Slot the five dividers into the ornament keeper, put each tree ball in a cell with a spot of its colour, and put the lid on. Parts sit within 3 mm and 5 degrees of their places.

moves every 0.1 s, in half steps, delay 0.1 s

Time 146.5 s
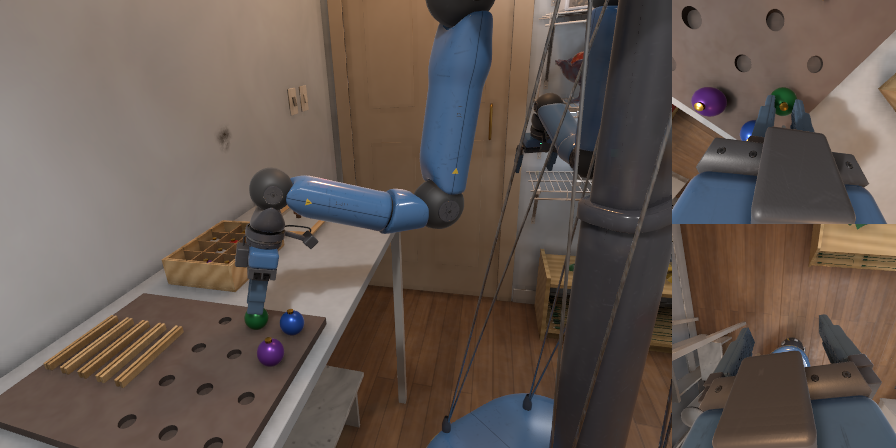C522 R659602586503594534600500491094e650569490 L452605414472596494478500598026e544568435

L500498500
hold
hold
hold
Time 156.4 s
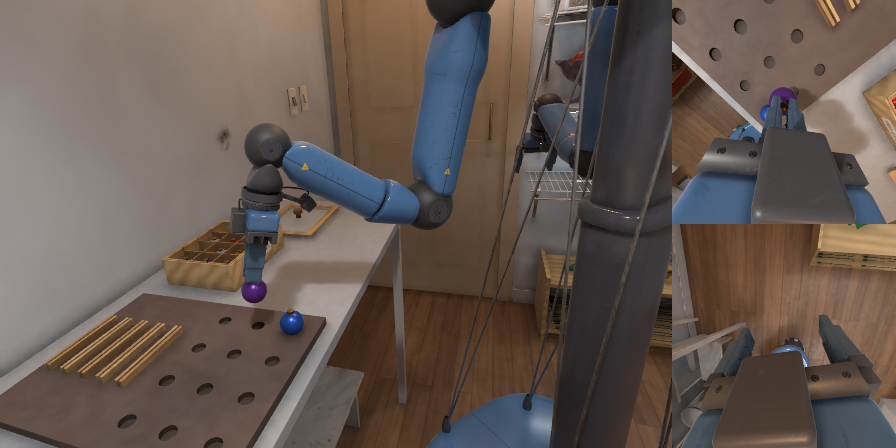C522 R659602587503594534600500491094e650569490 L454586410474596491468500595011e538567433

L465500598502522500500
L465500598502522500500
L463500598502522500500
L465500598500522500500
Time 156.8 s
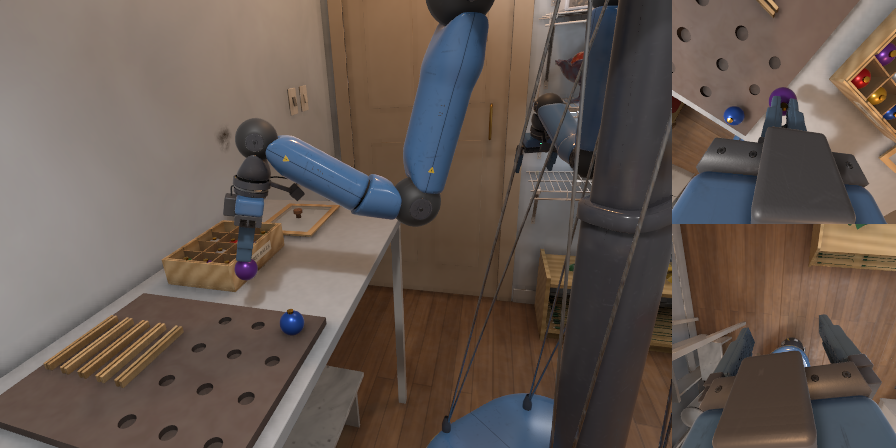C522 R659601586503594534600500491094e650569490 L445586435473596496487500599011e531566437

L465500598500522500500
L465500598502522500500
L465498598502522500500
L465498598502522500500
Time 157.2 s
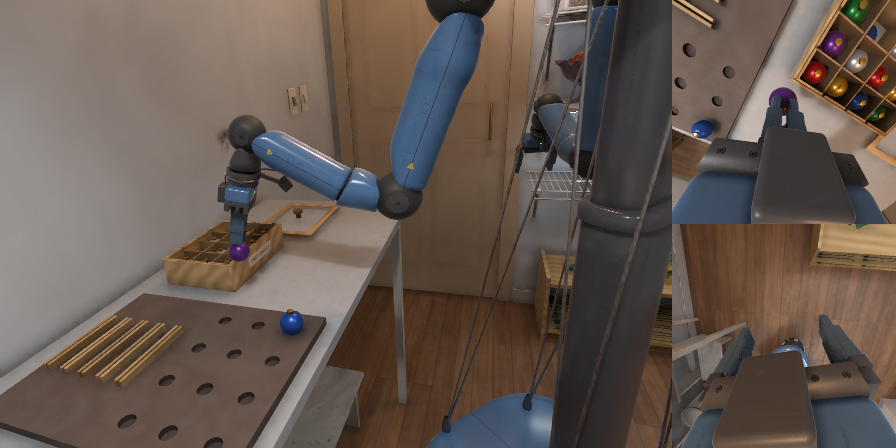C522 R659602586503594534600500491094e650569490 L438586454473596500501500600011e525564441

L465498598502524502500
L463498598500524502500
L465498598500522500500
L465498598502522500500
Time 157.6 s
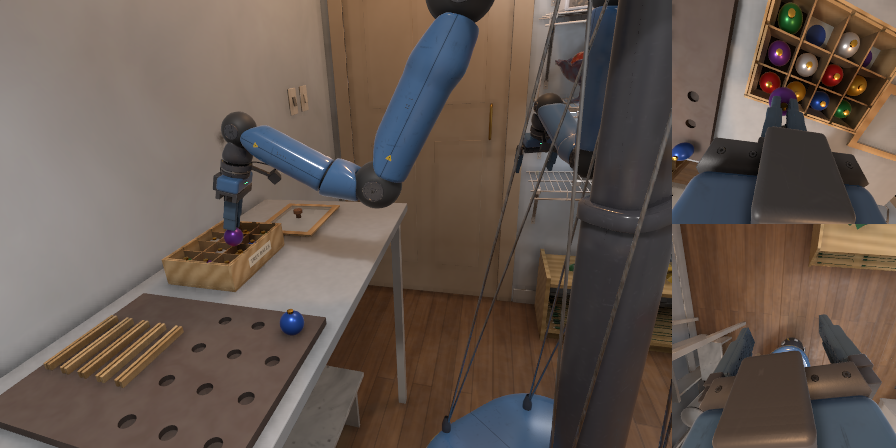C522 R659601586503594534600500491094e650569490 L429586476473596504519501598011e516560449

L465500596502522500500
L465500596500522500500
L465498598500522500500
L465498598502522500500
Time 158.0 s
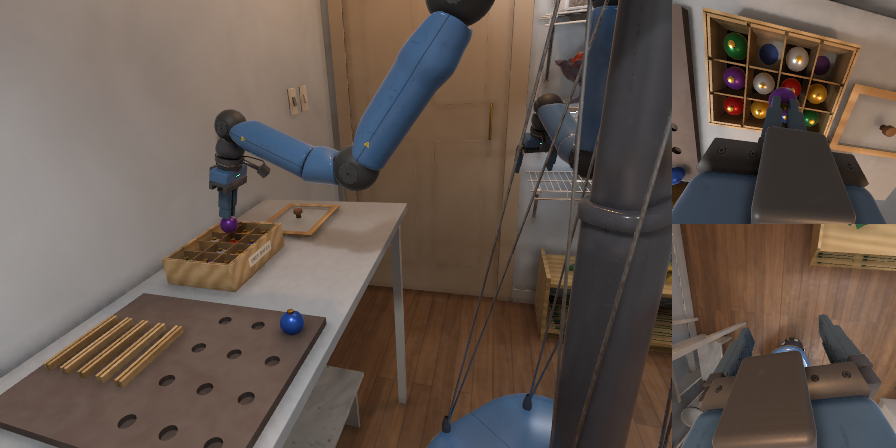C522 R659601586503594534600500491094e650569490 L420586500475596509537501593011e504550461

L466498592502520500500
L469498582500518500500
L479506558500514502500
L487512530502508502500
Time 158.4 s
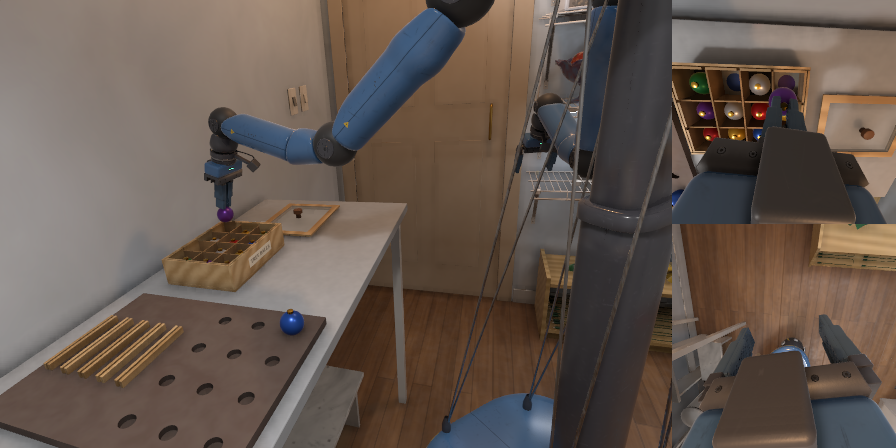C522 R659602587503594534600500491094e650569490 L414586517477597512549501587011e497541469

L494508511
hold
hold
hold
